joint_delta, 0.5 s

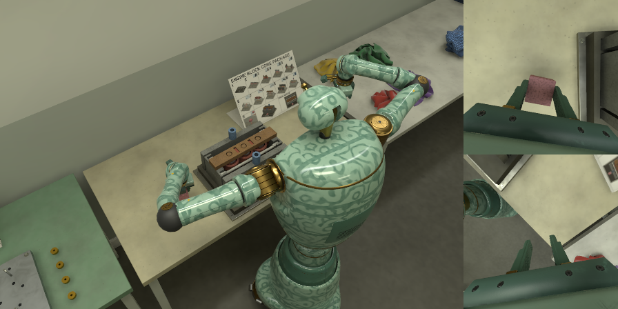R joints 103 76 -79 130 148 -129 32, 347 -331 1106, 1 -1 -100, 93 -36 1, 36. L joints 40 89 -58 115 88 -63 39, 396 440 903, 28 -4 -96, -17 -99 -1, 49. Torso joints 350. Base. Camera -561 623 2221, 59 -27 -76, -46 -89 -4

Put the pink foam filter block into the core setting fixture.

R499502500500499501498500 L501499500501501498501489 B497465534
